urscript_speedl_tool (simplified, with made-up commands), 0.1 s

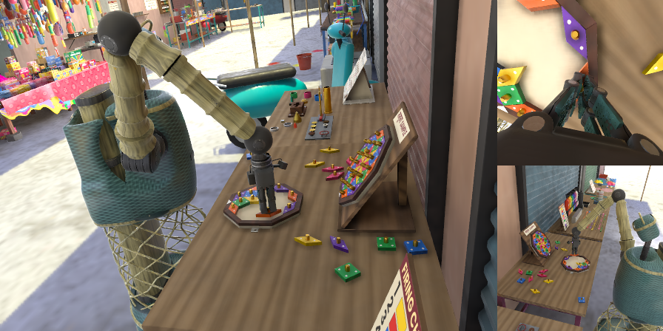R -36 643 1086, -1 100 0, 15 0 -99, 6. Base. Camera 707, -6 41 91, 99 15 0

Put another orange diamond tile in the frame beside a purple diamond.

speedl(in_tool([0.000, -0.004, 0.007, 0.00, 0.00, 0.00]), a=5)
rq_move(255)
set_base([0.000, 0.000, 0.00])
